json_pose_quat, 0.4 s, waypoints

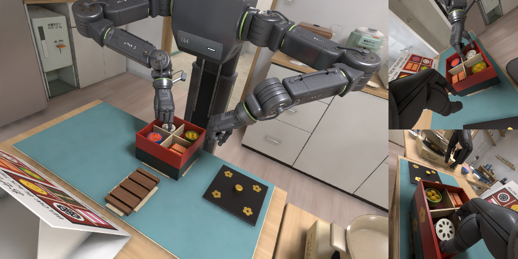R 382 60 832, -1 10 -100, 74 67 6, 34, tips 12 7 105, 12 72 105, 5 37 62, -8 34 56, -18 33 50. L 428 250 886, 0 0 -100, -35 94 0, 6, tips 12 -26 105, 13 -53 105, 5 -36 63, -9 -34 55, -18 -33 50. Base. Camera 927 381 1281, -75 -31 -59, -48 86 17
{"right": {"position": [0.382, 0.060, 0.832], "rotation": [0.026, -0.406, -0.912, -0.043], "gripper": 0.034, "thumb": [0.012, 0.007, 0.105], "index": [0.012, 0.072, 0.105], "middle": [0.005, 0.037, 0.062], "ring": [-0.008, 0.034, 0.056], "little": [-0.018, 0.033, 0.050]}, "left": {"position": [0.428, 0.250, 0.886], "rotation": [0.001, 0.176, -0.984, -0.001], "gripper": 0.006, "thumb": [0.012, -0.026, 0.105], "index": [0.013, -0.053, 0.105], "middle": [0.005, -0.036, 0.063], "ring": [-0.009, -0.034, 0.055], "little": [-0.018, -0.033, 0.050]}, "base": [0.000, 0.000, 0.000]}

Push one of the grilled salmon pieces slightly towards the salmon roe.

{"right": {"position": [0.400, 0.080, 0.852], "rotation": [0.019, -0.476, -0.879, -0.035], "thumb": [0.013, 0.007, 0.105], "index": [0.012, 0.071, 0.105]}, "left": {"thumb": [0.012, -0.025, 0.105], "index": [0.012, -0.053, 0.106]}}
